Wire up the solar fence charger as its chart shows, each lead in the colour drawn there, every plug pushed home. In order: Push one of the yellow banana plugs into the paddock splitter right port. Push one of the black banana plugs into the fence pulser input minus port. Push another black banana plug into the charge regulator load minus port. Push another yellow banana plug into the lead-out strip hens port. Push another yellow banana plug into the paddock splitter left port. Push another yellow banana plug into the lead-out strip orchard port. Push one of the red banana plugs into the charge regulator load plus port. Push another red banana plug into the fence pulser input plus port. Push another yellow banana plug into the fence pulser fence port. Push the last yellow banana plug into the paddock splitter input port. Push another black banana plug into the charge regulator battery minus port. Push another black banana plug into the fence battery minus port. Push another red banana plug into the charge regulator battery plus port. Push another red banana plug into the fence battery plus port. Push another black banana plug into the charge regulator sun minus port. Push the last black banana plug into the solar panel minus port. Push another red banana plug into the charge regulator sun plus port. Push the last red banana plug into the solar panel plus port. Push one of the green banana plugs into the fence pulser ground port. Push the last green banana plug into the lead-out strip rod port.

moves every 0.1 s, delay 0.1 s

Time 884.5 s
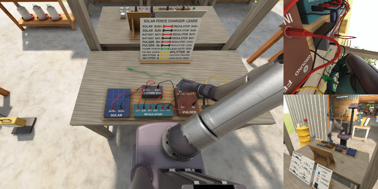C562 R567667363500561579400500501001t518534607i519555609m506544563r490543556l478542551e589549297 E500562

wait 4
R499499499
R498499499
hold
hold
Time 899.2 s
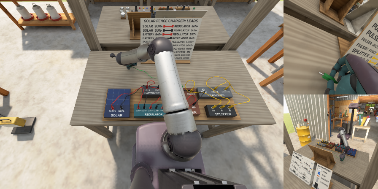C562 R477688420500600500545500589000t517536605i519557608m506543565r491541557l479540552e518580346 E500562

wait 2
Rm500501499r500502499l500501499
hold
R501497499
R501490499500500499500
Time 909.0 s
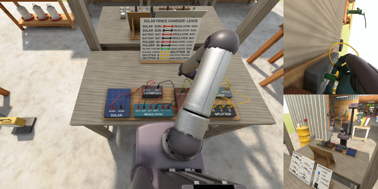C562 R612681359539562432586503551014t517527607i517568607m506544569r490541561l478540555e566568337 E500562

Rm500499505r500501507l501499504
Ri500499500r500500506
Rm500500502r500499505
Rl500500501
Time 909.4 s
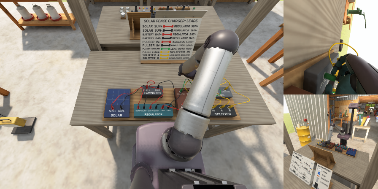C562 R611681359539562432586502552014t517527607i517567608m506543573r490540568l479539559e566568337 E500562

hold
Rm500500501r499500501
Rt500497500i500503500r499500500
R498496502t499493500i499507500r499500499
R496490506m500500501
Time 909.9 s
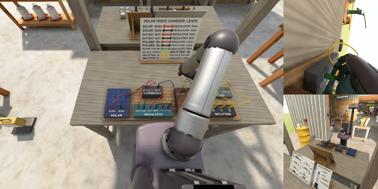C562 R611681359539561432586502552016t517525607i517569608m506543574r490540569l479539560e566568337 E500562

R494480509r500500499
R493470509r501500498
R494456507
R496444504
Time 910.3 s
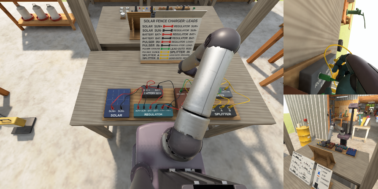C562 R610674362539562432586502552024t516520607i516574608m506543575r490540568l479539560e564562334 E500562

R504438497502498502500r500501499
R512438489505496504500
R528449475509493506500
R541462462512490508500
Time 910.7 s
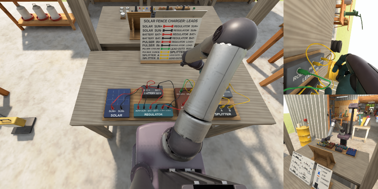C562 R611654361540565435584503554024t516520607i516574608m506543575r490540567l479539560e563547319 E500562

R551473453514487511500
R555478449516486513500
R555480448516486514500
R555481448514487513500
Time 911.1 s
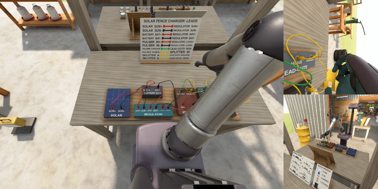C562 R628645347539579453575503566024t516520607i516574608m506543575r490540567l479539560e564534296 E500562

R550483453511489511500
R545485460508492508500
R533489471505495505500
R523492481503497502500
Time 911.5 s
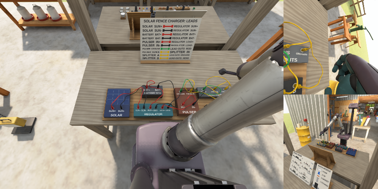C562 R645640332533589467566503575024t516520607i516574608m506543575r490540567l479539560e565531283 E500562

R511496490
R505497496501500500500
R501499499
hold
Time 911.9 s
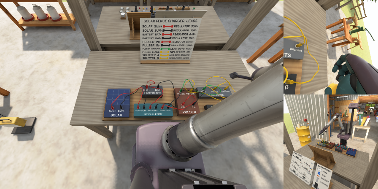C562 R649639329532590470565503576024t516520607i516574608m506543575r490540567l479539560e566531281 E500562

hold
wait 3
R498500499
hold
hold
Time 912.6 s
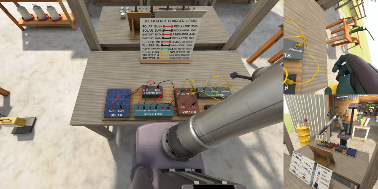C562 R649639329532590470565503576024t516520607i516574608m506543575r490540567l479539560e566531281 E500562

hold
hold
hold
hold
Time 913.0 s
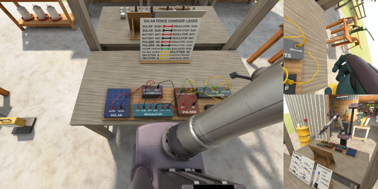C562 R649639329532590470565503576024t516520607i516574608m506543575r490540567l479539560e566531281 E500562

hold
hold
hold
hold
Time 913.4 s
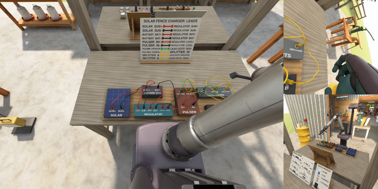C562 R649639329532590470565503576024t516520607i516574608m506543575r490540567l479539560e566531281 E500562

done
